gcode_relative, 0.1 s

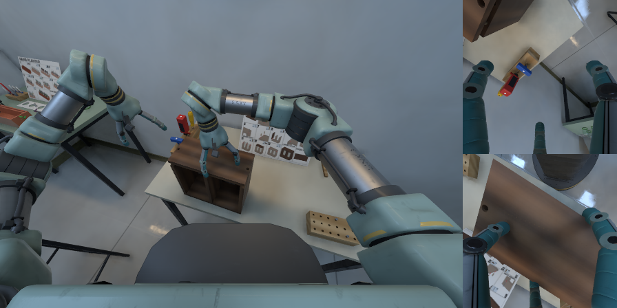R 465 38 281, -8 -21 -98, 32 92 -22, 131, tips 0 -60 150, 75 29 145, -75 30 144. L 571 343 350, 30 0 -95, -81 53 -25, 142, tips 0 82 146, 71 -41 146, -71 -41 147. Base. Head 0 49. Camera 106 3 729, 65 0 -76, 0 -100 0

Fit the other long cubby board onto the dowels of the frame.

T1 G91 G1 X-0.3 Y0.0 Z-2.3 A0.0 B0.0 C0.0 S117.0
